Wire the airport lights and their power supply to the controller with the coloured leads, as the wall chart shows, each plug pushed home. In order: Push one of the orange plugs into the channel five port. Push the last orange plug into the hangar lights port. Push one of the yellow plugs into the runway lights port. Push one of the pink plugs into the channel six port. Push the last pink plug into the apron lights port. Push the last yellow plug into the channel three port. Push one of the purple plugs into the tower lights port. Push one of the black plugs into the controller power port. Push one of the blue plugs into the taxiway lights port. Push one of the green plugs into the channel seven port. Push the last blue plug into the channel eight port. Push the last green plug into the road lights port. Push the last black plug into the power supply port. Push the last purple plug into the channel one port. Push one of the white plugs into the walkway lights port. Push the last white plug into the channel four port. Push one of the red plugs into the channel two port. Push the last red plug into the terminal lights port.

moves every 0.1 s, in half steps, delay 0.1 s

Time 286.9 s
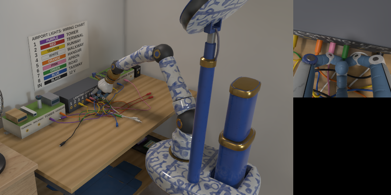C527 R440732690452586515573530562010t500493630i507509630m518489596e526640635

hold
Rt500492503i505499503m480512531
R503496497t500487503i509501503m469518536
R515478490500498500500t500486503i510501503
R531458480500492497500t500494500i509500502m476514516
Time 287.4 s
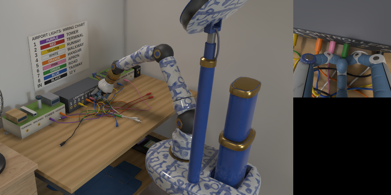C527 R440731690452587515573530562007t500486632i511509632m506496617e527640635

R559452468500480489500t500501499i504499500m483510508
R581456456498464482500i499499499m492505504
R597468446501446476500i497500499m499501501e556466479
R599480438501430473500m503498499e552474484
